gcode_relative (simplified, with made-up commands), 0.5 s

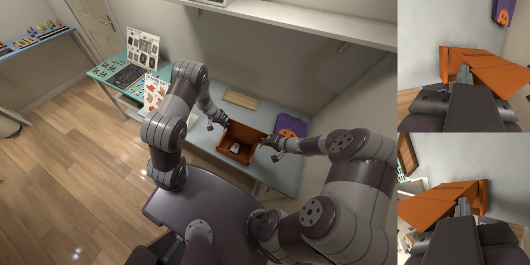R 463 -113 196, 28 52 -81, 11 -85 -51, 0. L 462 110 197, 27 -53 -81, -10 -85 52, 0. Base. Camera 0 33 856, 45 25 -86, 49 -87 0

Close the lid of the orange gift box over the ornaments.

T1 G91 G1 X-45.4 Y0.5 Z-38.6 A-0.6 B-6.2 C0.4 S0.6
T2 G91 G1 X-45.9 Y0.6 Z-39.3 A0.7 B-6.2 C-0.3 S0.0
